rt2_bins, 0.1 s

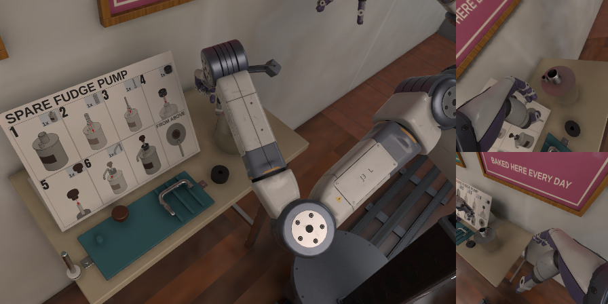R 476 149 356, -33 33 -89, 80 60 -8, 96, tips 15 -12 123, 21 106 124, 4 106 125, -13 107 122, -28 104 102. L 330 539 224, -2 -3 -100, -98 20 1, 26, tips 15 -27 124, 23 -67 125, 6 -68 125, -10 -40 66, -21 -39 60. Base. Camera -247 801 796, 57 -31 -76, -34 -93 13

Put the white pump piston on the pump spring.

0 128 128 128 128 128 128 0 128 128 128 128 128 128 128 128 128 128 128 128 128 128 128 118 144 126 128 128 140 219 128 125 127 128 129 128 128 130 128 128 128 126 128 128 127 128 128 128
